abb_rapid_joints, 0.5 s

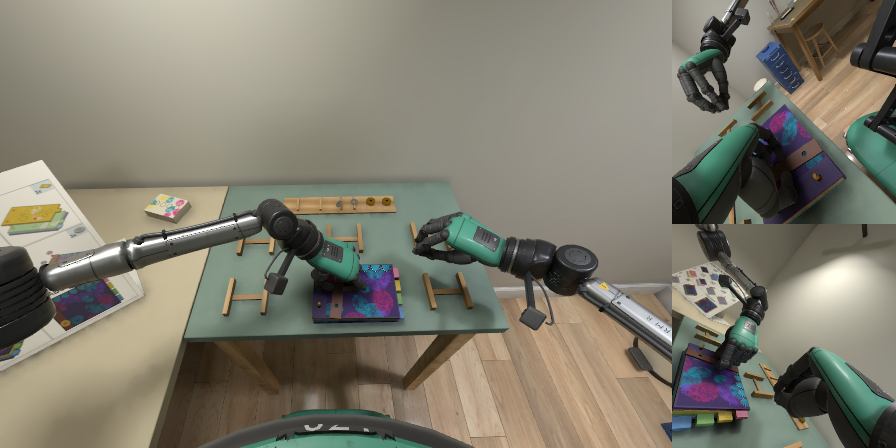R joints -10 56 -12 111 -51 33 92, 411 -165 110, 34 54 -77, 40 66 64, 0, tips 15 41 124, 22 51 125, 4 50 125, -13 51 122, -27 53 109. L joints 55 36 -81 99 82 -52 -43, 370 -7 25, 0 1 -100, 10 99 1, 8, tips 18 -30 107, 19 -62 108, 6 -44 65, -10 -41 58, -21 -40 53. Torso joints 333. Base. Head 0 48. Camera 98 0 565, 64 0 -77, 0 -100 0
T_ROB_R: MoveAbsJ [-9.9,56.1,-12.3,111.2,-50.6,33.3,92.4], vmax, fine, tool0;
T_ROB_R: g_MoveTo 0.0;
T_ROB_R: Set_thumb [14.8,40.8,124.3];
T_ROB_R: Set_index [21.5,50.8,125.5];
T_ROB_R: Set_middle [3.9,49.5,124.9];
T_ROB_R: Set_ring [-12.7,50.9,121.6];
T_ROB_R: Set_little [-27.4,52.8,109.3];
T_ROB_L: MoveAbsJ [55.1,36.1,-81.1,99.0,82.4,-52.0,-43.0], vmax, fine, tool0;
T_ROB_L: g_MoveTo 8.5;
T_ROB_L: Set_thumb [17.9,-29.7,106.9];
T_ROB_L: Set_index [18.5,-62.2,108.3];
T_ROB_L: Set_middle [6.5,-44.1,65.1];
T_ROB_L: Set_ring [-9.5,-40.9,58.3];
T_ROB_L: Set_little [-21.3,-40.2,52.6];
Set_torso [333.0];
Set_base [0.0,0.0,0.0];
Set_head [-0.1,47.8];

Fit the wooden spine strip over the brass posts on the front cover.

T_ROB_R: Set_thumb [15.7,44.5,123.2];
T_ROB_R: Set_index [20.9,47.1,123.8];
T_ROB_R: Set_middle [4.0,48.9,124.6];
T_ROB_R: Set_ring [-12.7,50.8,121.6];
T_ROB_R: Set_little [-27.5,52.8,109.3];
T_ROB_L: MoveAbsJ [56.9,37.7,-79.3,101.1,83.9,-54.3,-41.8], vmax, fine, tool0;
T_ROB_L: g_MoveTo 0.0;
T_ROB_L: Set_thumb [18.3,-33.0,105.4];
T_ROB_L: Set_index [18.9,-57.1,106.6];
T_ROB_L: Set_middle [6.5,-44.1,64.8];
T_ROB_L: Set_ring [-10.0,-41.5,57.7];
T_ROB_L: Set_little [-21.1,-40.3,52.3];
Set_base [0.0,-0.1,0.0];
Set_head [-0.3,47.7];
